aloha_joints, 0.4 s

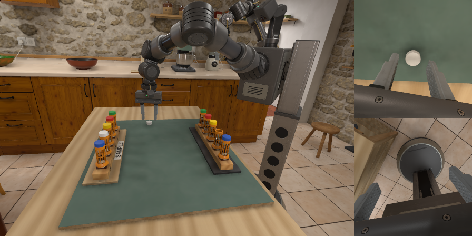R joints 149 3 -96 112 -57 52 -147, 317 14 1144, 0 0 -100, 0 -100 0, 110. L joints -24 116 4 104 -62 18 60, 390 588 898, 0 0 -100, 82 57 0, 45. Torso joints 647. Base. Camera -153 1160 1222, 52 -76 -38, -82 -58 5
[-0.422, 2.028, 0.068, 1.824, -1.089, 0.306, 1.053, 0.41, 2.597, 0.045, -1.681, 1.957, -0.991, 0.902, -2.574, 1.00, 0.647, 0.000, 0.000, 0.000]

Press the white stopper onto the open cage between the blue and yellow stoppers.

[-0.461, 2.017, 0.075, 1.821, -1.064, 0.282, 1.056, 0.41, 2.597, 0.045, -1.681, 1.957, -0.991, 0.902, -2.573, 1.00, 0.647, 0.000, 0.000, 0.000]
